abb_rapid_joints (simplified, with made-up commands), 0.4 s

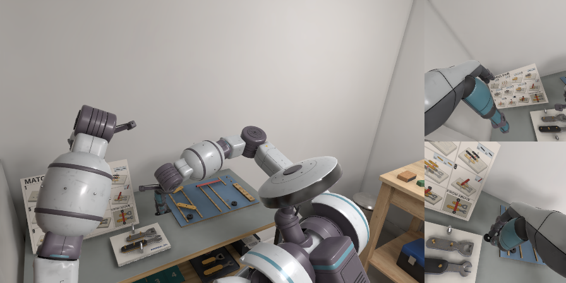R joints 145 13 -95 105 76 -102 118, 696 118 114, -1 1 -100, 87 -50 -1, 0, tips 21 50 152, 34 66 155, 9 64 153. L joints 145 68 -54 106 82 -96 38, 659 397 449, 24 -8 -97, -97 -4 -24, 119, tips 22 14 152, 30 -130 154, 6 -130 154. Torso joints 270. Base. Camera -164 690 884, 64 -65 -40, -70 -71 3
T_ROB_R: MoveAbsJ [145.5,13.2,-95.2,104.6,75.6,-102.3,117.9], v10, fine, tool0;
T_ROB_R: g_MoveTo 0.0;
T_ROB_R: Set_thumb [21.3,49.5,152.5];
T_ROB_R: Set_index [34.4,66.4,154.7];
T_ROB_R: Set_middle [8.6,64.3,153.3];
T_ROB_L: MoveAbsJ [144.7,67.8,-54.2,105.7,81.8,-96.4,38.1], v10, fine, tool0;
T_ROB_L: g_MoveTo 119.0;
T_ROB_L: Set_thumb [21.5,13.7,151.9];
T_ROB_L: Set_index [29.9,-129.6,153.6];
T_ROB_L: Set_middle [5.8,-130.1,154.5];
Set_torso [270.0];
Set_base [0.0,0.0,0.0];

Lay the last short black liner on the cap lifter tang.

T_ROB_R: MoveAbsJ [144.5,1.0,-95.1,92.1,75.5,-102.0,118.4], v300, fine, tool0;
T_ROB_R: Set_thumb [22.2,54.0,151.2];
T_ROB_R: Set_index [33.2,61.7,153.1];
T_ROB_R: Set_middle [8.6,63.8,153.1];
Set_base [-0.1,-0.1,0.0];
